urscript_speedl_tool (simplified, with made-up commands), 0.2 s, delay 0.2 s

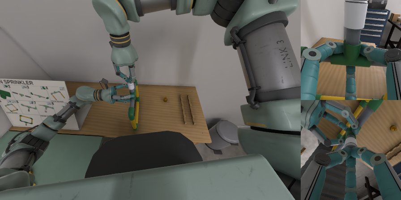R -91 296 339, 0 100 1, 99 0 13, 0, tips 0 -7 147, 6 4 147, -7 4 147. L -94 401 339, 100 3 5, 6 -56 -83, 29, tips 0 23 146, 20 -8 146, -20 -12 145. Base. Head -7 53. Camera 603, 0 80 60, 100 0 0

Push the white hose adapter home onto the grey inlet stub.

right: speedl(in_tool([0.000, 0.002, 0.066, 0.00, 0.00, 0.00]), a=5)
right: rq_move(178)
right: set_thumb([0.000, 0.103, -0.094])
right: set_index([-0.118, -0.068, -0.150])
right: set_middle([0.118, -0.069, -0.146])
left: speedl(in_tool([0.000, 0.000, 0.000, 0.00, 0.00, 0.00]), a=5)
left: rq_move(229)
left: set_thumb([0.000, 0.000, 0.000])
left: set_index([0.000, 0.000, 0.000])
left: set_middle([0.000, 0.000, 0.000])
set_base([0.000, 0.000, 0.00])
set_head([0.00, 0.00])
